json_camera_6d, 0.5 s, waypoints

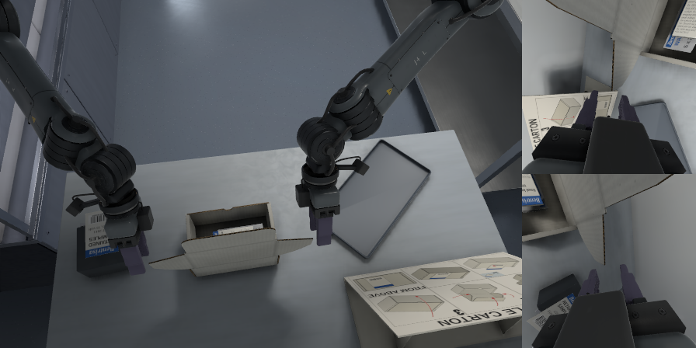R -243 170 741, 8 86 50, 12 49 -86, 41. L 123 119 770, 8 86 50, -15 -49 86, 40. Base. Camera 1792, 0 -45 -89
{"right": {"position": [-0.243, 0.170, 0.741], "rotation": [0.989, -0.132, 0.065, 0.122, 0.489, -0.864], "gripper": 0.041}, "left": {"position": [0.123, 0.119, 0.770], "rotation": [-0.985, 0.145, -0.092, -0.152, -0.485, 0.861], "gripper": 0.040}, "base": [0.000, 0.000, 0.000]}

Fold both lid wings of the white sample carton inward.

{"right": {"position": [-0.186, 0.173, 0.754], "rotation": [0.957, -0.252, -0.142, 0.156, 0.862, -0.482], "gripper": 0.041}, "left": {"position": [0.067, 0.137, 0.774], "rotation": [-0.955, 0.023, -0.295, -0.166, -0.866, 0.471], "gripper": 0.040}, "base": [0.000, 0.000, 0.000]}
